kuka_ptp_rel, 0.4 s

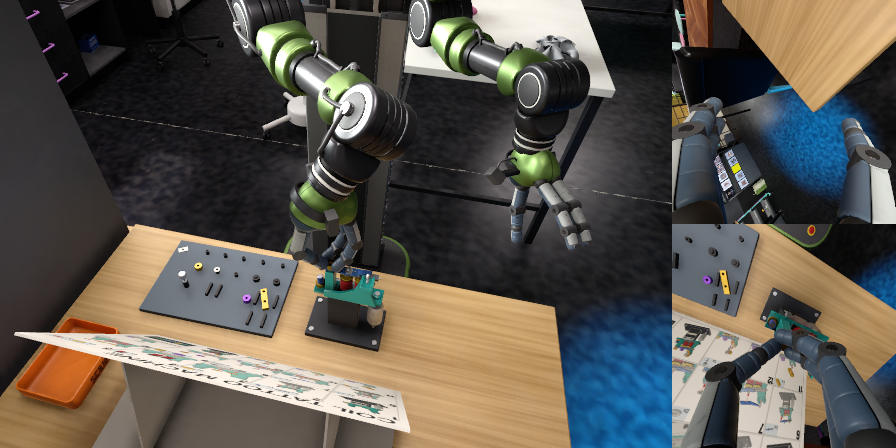R joints -38 28 70 -37 -101 -87, 542 75 1021, -3 6 -100, -49 87 6, 0, tips 0 -11 144, 12 -1 144, -12 7 146. L joints 29 -16 118 0 -97 0, 413 404 1009, 61 33 -72, -63 -34 -70, 126, tips 0 75 145, 12 -74 147, -12 -74 147. Torso joints 816. Base. Camera 952 165 1533, -68 -13 -72, -20 98 1

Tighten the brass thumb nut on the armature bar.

R: PTP_REL {A1 0.26, A2 0.86, A3 -1.07, A4 1.11, A5 -3.44, A6 5.70}
R: GRIP(2.5)
R: SET_thumb({thumb_x 0.0, thumb_y -11.5, thumb_z 2.9})
R: SET_index({index_x 0.0, index_y 4.5, index_z 0.9})
R: SET_middle({middle_x 0.0, middle_y 12.6, middle_z 3.9})
L: PTP_REL {A1 -0.06, A2 -0.11, A3 0.14, A4 -0.02, A5 0.01, A6 0.06}
